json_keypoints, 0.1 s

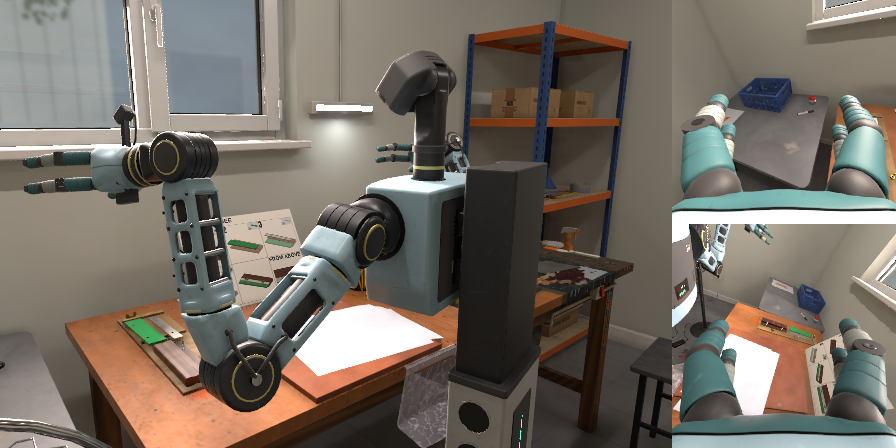R 316 -327 456, 30 93 -20, 90 -20 38, 112, tips 19 -66 131, 19 66 131, -19 66 131, -19 -66 131. L 381 522 487, 96 20 -18, 17 -97 -19, 112, tips 19 66 131, 19 -66 131, -19 -66 131, -19 66 131. Base. Camera -386 873 574, 59 -78 -21, -80 -61 0
{"right": {"points": [280.8, -438.8, 480.8, 257.0, -313.6, 431.1, 375.7, -340.2, 481.4], "thumb": [18.6, -65.9, 131.2], "index": [18.6, 65.7, 131.2], "middle": [-18.6, 65.7, 131.2], "ring": [-18.6, -65.7, 131.2]}, "left": {"points": [265.7, 497.4, 509.1, 392.3, 458.3, 474.8, 370.0, 585.7, 499.6], "thumb": [18.6, 66.1, 131.0], "index": [18.6, -66.1, 131.0], "middle": [-18.6, -66.1, 131.0], "ring": [-18.6, 66.1, 131.0]}, "base": [0.0, 0.0, 0.000]}

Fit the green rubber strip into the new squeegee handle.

{"right": {"points": [278.7, -441.9, 480.4, 254.9, -316.5, 430.8, 373.6, -343.3, 481.2]}, "left": {"points": [263.6, 494.3, 510.7, 390.3, 455.3, 476.4, 367.8, 582.6, 501.4]}, "base": [21.9, 14.5, -0.009]}
